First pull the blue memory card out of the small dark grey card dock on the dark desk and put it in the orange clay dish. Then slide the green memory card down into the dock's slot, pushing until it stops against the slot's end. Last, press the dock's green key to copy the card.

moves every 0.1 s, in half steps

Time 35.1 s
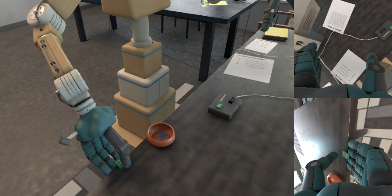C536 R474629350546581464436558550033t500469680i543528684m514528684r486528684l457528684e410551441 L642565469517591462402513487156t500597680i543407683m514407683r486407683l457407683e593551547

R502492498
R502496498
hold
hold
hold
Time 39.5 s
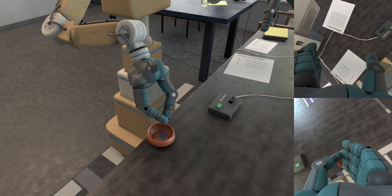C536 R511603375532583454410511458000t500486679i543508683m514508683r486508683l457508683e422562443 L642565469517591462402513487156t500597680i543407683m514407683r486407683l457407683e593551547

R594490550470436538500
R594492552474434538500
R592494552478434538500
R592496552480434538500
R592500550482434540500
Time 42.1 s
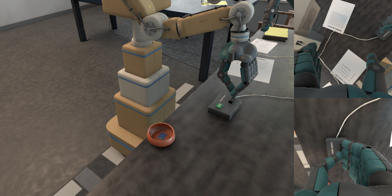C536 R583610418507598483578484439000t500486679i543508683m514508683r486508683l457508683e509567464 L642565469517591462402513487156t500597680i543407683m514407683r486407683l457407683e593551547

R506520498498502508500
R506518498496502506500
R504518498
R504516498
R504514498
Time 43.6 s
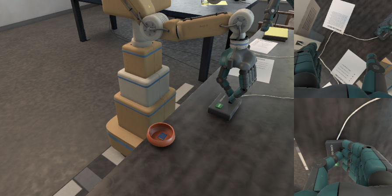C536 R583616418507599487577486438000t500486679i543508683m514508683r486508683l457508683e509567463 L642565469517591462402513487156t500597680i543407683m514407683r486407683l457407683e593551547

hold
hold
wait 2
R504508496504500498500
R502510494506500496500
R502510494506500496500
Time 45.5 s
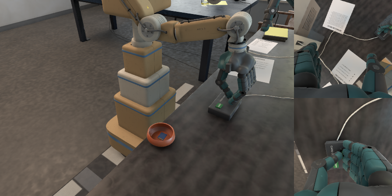C536 R582618418511599490576486437001t500484680i543511683m514511683r486511683l457511683e507568461 L642565469517591462402513487156t500597680i543407683m514407683r486407683l457407683e593551547

Rt500497500i500503500m500503500r500503500l500503500
Rt500494500i500507500m500507500r500507500l500507500
hold
Rt500497500
Ri500502500m500502500r500502500l500502500
hold
hold
Rt500499500
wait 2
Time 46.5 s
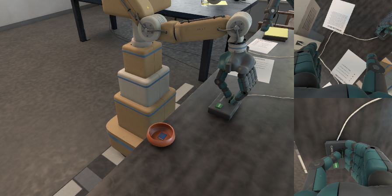C536 R582618418511599490576486437013t500479680i543518683m514518683r486518683l457518683e507568462 L642565469517591462402513487156t500597680i543407683m514407683r486407683l457407683e593551547

hold
hold
R506506496
hold
R504506498
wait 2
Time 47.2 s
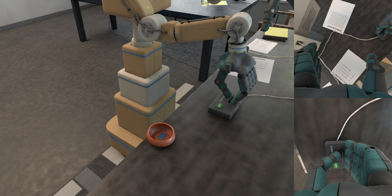C536 R582618418511599490576486437013t500479680i543518683m514518683r486518683l457518683e507568462 L642565469517591462402513487156t500597680i543407683m514407683r486407683l457407683e593551547

R506500498
R506494498
R504488496
R504484496
R506480500500502498500
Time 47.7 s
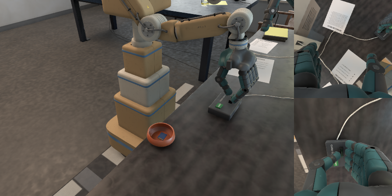C536 R583614418511599490576485437013t500479680i543518683m514518683r486518683l457518683e507567461 L642565469517591462402513487156t500597680i543407683m514407683r486407683l457407683e593551547

R510476504502506494500
R510476506504516486500
R512478508504526478500
R510484510506532472500
R512486510510534468500
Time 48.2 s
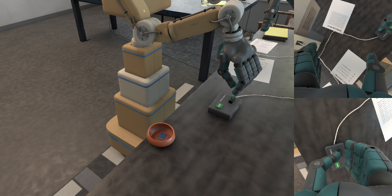C536 R585607421528596490557475422013t500479680i543518683m514518683r486518683l457518683e502571463 L642565469517591462402513487156t500597680i543407683m514407683r486407683l457407683e593551547

R512490510512534466500
R512494510514534466500
R510498508516530468500
R510500506516528470500
R510504506514524474500
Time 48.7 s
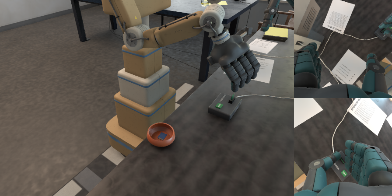C536 R588604424552585491523475406013t500479680i543518683m514518683r486518683l457518683e490579467 L642565469517591462402513487156t500597680i543407683m514407683r486407683l457407683e593551547

R508508506512518480500
R506512504508512486500
R504514500506508492500
hold
R504506498500500498500
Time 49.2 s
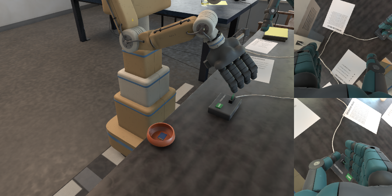C536 R588606425559580491512479403013t500479680i543518683m514518683r486518683l457518683e485582470 L642565469517591462402513487156t500597680i543407683m514407683r486407683l457407683e593551547

hold
hold
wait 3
R502508500
R502512500
R504514500
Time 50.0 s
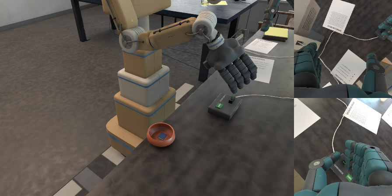C536 R588607425560580491512479403013t500479680i543518683m514518683r486518683l457518683e485582471 L642565469517591462402513487156t500597680i543407683m514407683r486407683l457407683e593551547

R504514498
R502514498
R502514498
R504514500
R504512500
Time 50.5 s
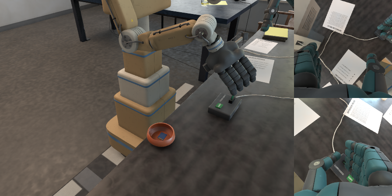C536 R588609425560580491513479403013t500479680i543518683m514518683r486518683l457518683e485583471 L642565469517591462402513487156t500597680i543407683m514407683r486407683l457407683e593551547

R502510498
R502510498502500502500
hold
hold
R500500496l500501500
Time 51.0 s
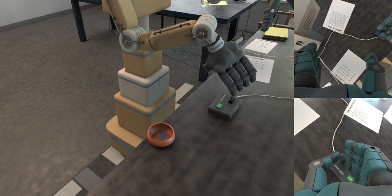C536 R588610425559580491513479403013t500479680i543518683m514518683r486518683l457518683e485583471 L642565469517591462402513487156t500597680i543407683m514407683r486407683l457407683e593551547

R494492494
R484488488
R476492484
R468500480
R462510476
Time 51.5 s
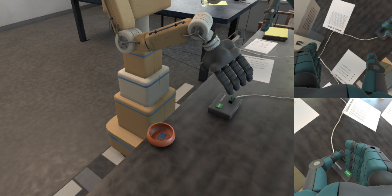C536 R583607422559580491513479403014t500479680i543518683m514518683r486518683l457518683e480583468 L642565469517591462402513487156t500597680i543407683m514407683r486407683l457407683e593551547

R462518478
R468524480
R478530484
R488530490
R494526494500500500500
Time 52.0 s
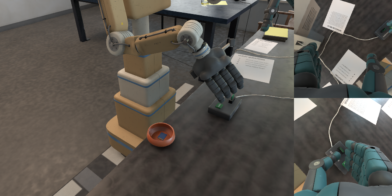C536 R575612417559580491513480403014t500479680i543518683m514518683r486518683l457518683e471584465 L642565469517591462402513487156t500597680i543407683m514407683r486407683l457407683e593551547

R498522498
R502516498
R504514498
R504512498
R504512500
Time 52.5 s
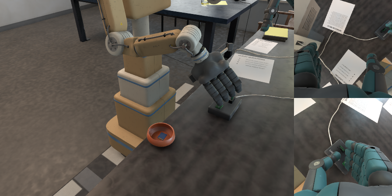C536 R574616417560580491513479403013t500479680i543518683m514518683r486518683l457518683e470584466 L642565469517591462402513487156t500597680i543407683m514407683r486407683l457407683e593551547

R502512500
hold
hold
hold
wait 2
R502496500t500494500i500507500m500507500r500507500l500508500
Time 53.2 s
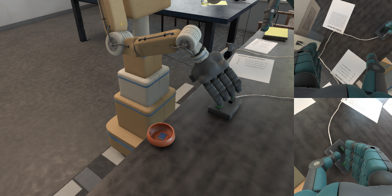C536 R574616417559580490513479403014t500478680i543518683m514518683r486518683l457518683e471584466 L642565469517591462402513487156t500597680i543407683m514407683r486407683l457407683e593551547

R500478500t500488500i500512500m500512500r500512500l500515500
R496456502t500485500i500514500m500514500r500514500l500517500
R490442508l500511500
R480434516l500505500
R470430522
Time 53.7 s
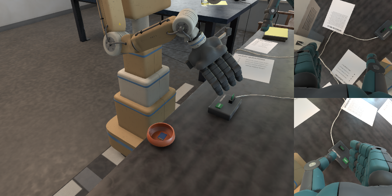C536 R569601420560580490512479403043t500464680i543533683m514533683r486533683l457533683e469583463 L642565469517591462402513487156t500597680i543407683m514407683r486407683l457407683e593551547

R464434526
R462442528
R468452526
R474458522
R482470516
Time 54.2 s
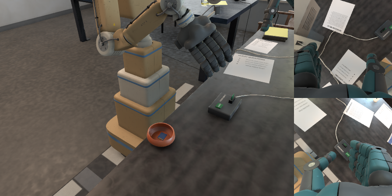C536 R560586426560580490512479403045t500463680i543533683m514533683r486533683l457533683e462582460 L642565469517591462402513487156t500597680i543407683m514407683r486407683l457407683e593551547

R490480510
R498490504
hold
hold
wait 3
R504502500
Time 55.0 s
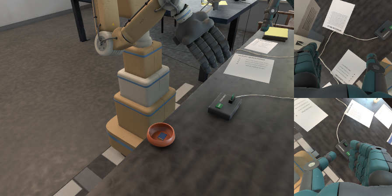C536 R558583428559580491513480403045t500463680i543533683m514533683r486533683l457533683e461581458 L642565469517591462402513487156t500597680i543407683m514407683r486407683l457407683e593551547

R504500500
hold
hold
R504504498
hold
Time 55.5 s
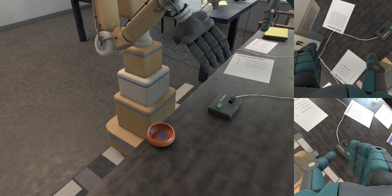C536 R558583428559580491513480403045t500463680i543533683m514533683r486533683l457533683e461581458 L642565469517591462402513487156t500597680i543407683m514407683r486407683l457407683e593551547

hold
hold
hold
hold
hold
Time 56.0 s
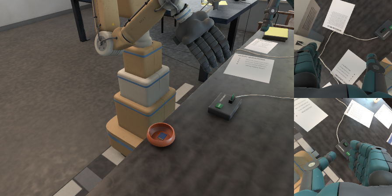C536 R558583428559580491513480403045t500463680i543533683m514533683r486533683l457533683e461581458 L642565469517591462402513487156t500597680i543407683m514407683r486407683l457407683e593551547

hold
hold
hold
hold
hold
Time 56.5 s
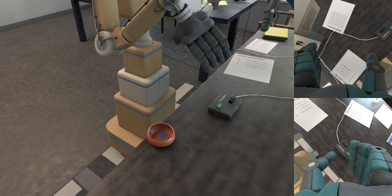C536 R558583428559580491513480403045t500463680i543533683m514533683r486533683l457533683e461581458 L642565469517591462402513487156t500597680i543407683m514407683r486407683l457407683e593551547

done
